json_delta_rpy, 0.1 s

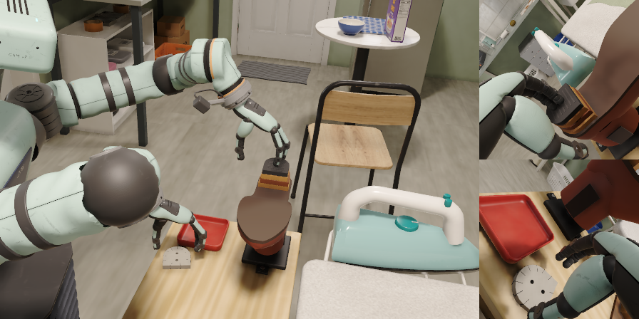R 450 11 42, 0 0 -100, 100 4 0, 65, tips 13 0 105, 18 78 106, 3 78 105. L 603 66 211, 2 -1 -100, -97 23 -2, 56, tips 12 -5 104, 18 -73 106, 4 -73 105. Base. Camera 510 -736 673, 6 86 -50, 100 -4 5

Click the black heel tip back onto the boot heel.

{"left": {"position": {"x": 6.3, "y": -1.8, "z": 2.3}, "grip": 0.68, "index": {"index_x": 0.1, "index_y": -0.9, "index_z": 0.0}}}
